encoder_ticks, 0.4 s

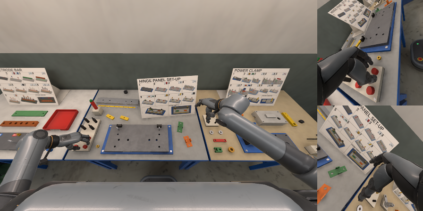R joints -4 65 -19 132 36 -59 34, 480 -265 190, 0 -1 -100, 97 26 0, 96, tips 17 -13 122, 29 106 123, 6 107 125, -18 107 121. L joints -26 37 22 105 78 -76 -69, 331 465 56, 0 0 -100, -64 77 0, 35, tips 17 -21 124, 26 -73 125, 6 -73 124, -13 -40 67. Torso joints 817. Base. Head 0 52. Camera 125 -1 715, 62 0 -79, 0 -100 0
1998,2787,1831,3547,2461,1377,2436,96,17,-13,122,29,106,123,6,107,125,-18,107,121,1747,2468,2297,3247,2930,1185,1260,35,17,-21,124,26,-73,125,6,-73,124,-13,-40,67,817,0,0,2048,2048,2640

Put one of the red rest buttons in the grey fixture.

1997,2788,1832,3547,2462,1378,2435,96,17,-13,122,29,106,124,6,107,125,-18,107,121,1753,2461,2283,3226,2923,1198,1243,25,17,-26,124,26,-68,125,6,-68,124,-13,-40,67,817,0,0,2048,2048,2640
